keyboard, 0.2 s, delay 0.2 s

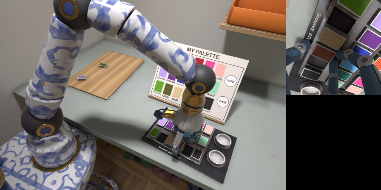R 150 516 392, 0 100 4, 54 -3 84, 38, tips 0 -54 147, 13 7 147, -11 7 147. Base. Camera 540, 2 64 77, 100 -4 0

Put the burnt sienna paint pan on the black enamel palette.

> d2 r8 w1 z2 middle -1 0 1
